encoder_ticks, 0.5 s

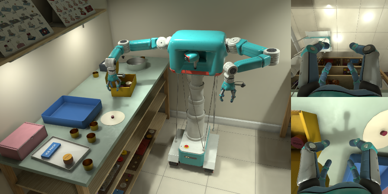R joints 30 86 -30 88 89 -87 43, 406 -572 141, 0 0 -100, 82 -57 0, 67, tips 0 -40 123, 40 0 123, 0 40 123, -40 0 123. L joints 75 67 -70 111 -88 86 104, 431 268 171, 0 0 -100, 72 69 0, 68, tips 0 41 123, 41 0 123, 0 -40 123, -40 0 123. Torso joints 459. Base. Camera 1920 291 1084, -79 -32 -52, -33 94 -8
2384,3029,1709,3048,3056,1056,2538,67,0,-40,123,40,0,123,0,40,123,-40,0,123,2906,2806,1246,3310,1046,3025,3227,68,0,41,123,41,0,123,0,-40,123,-40,0,123,459,0,0,2048

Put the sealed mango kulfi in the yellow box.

2384,3029,1709,3048,3057,1056,2538,67,0,-40,123,41,0,123,0,40,123,-41,0,123,2906,2806,1246,3310,1046,3026,3226,68,0,41,123,42,0,122,0,-41,123,-41,0,123,459,121,0,2048
